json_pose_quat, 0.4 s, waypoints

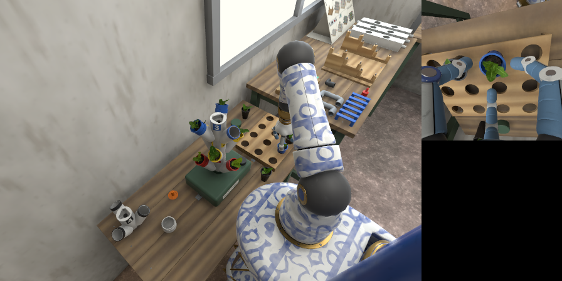R 306 -391 100, -9 -10 -99, 64 75 -14, 64, tips 0 -40 146, 34 20 146, -35 20 147. Base. Camera 69 360 980, 44 -47 -77, -75 -66 -3
{"arm": {"position": [0.306, -0.391, 0.100], "rotation": [0.025, -0.345, -0.936, 0.064], "gripper": 0.064, "thumb": [0.000, -0.040, 0.146], "index": [0.034, 0.020, 0.146], "middle": [-0.035, 0.020, 0.147]}, "base": [0.000, 0.000, 0.000]}

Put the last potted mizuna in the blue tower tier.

{"arm": {"position": [0.306, -0.392, 0.064], "rotation": [0.024, -0.345, -0.936, 0.064], "gripper": 0.053, "thumb": [0.000, -0.036, 0.146], "index": [0.030, 0.018, 0.145], "middle": [-0.030, 0.018, 0.146]}}
